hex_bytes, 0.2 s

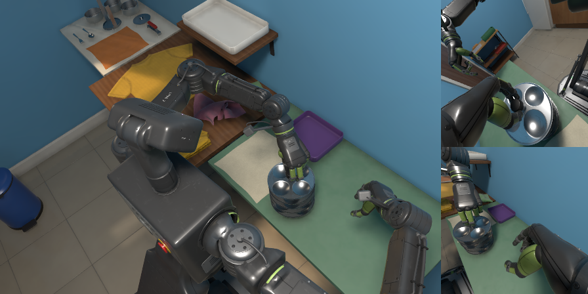R 205 956 519, -47 86 18, 36 0 93, 23, tips 15 20 124, 15 74 126, 6 43 74, -10 40 66, -21 39 59. L 42 1001 673, -2 100 1, -39 -1 92, 24, tips 15 -27 124, 23 -66 125, 6 -65 125, -10 -43 55, -22 -42 51. Base. Camera 1182, -14 77 62, 98 18 0

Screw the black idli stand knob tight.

8037FC800800800800C268008008008008008008008008008008008008008008007F97FC8017FB7F4CAEE89800800800800800800800800800800800800800800800800800800
